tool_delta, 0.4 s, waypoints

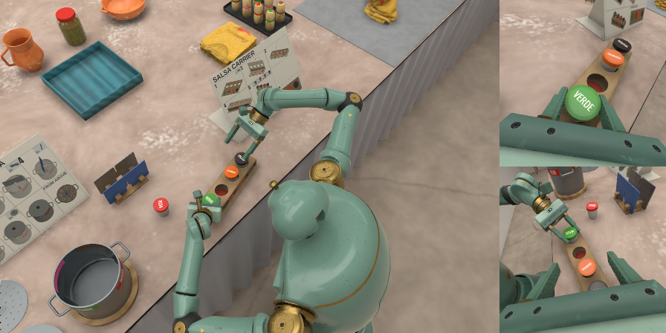R -42 1189 825, -56 64 -52, -68 0 73, 85. L -140 1308 682, 9 59 80, 99 0 -11, 53. Base. Camera 1374, 0 85 53, 100 0 0

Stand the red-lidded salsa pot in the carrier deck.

R500500500500500500500 L494500505500500500515 B500500500
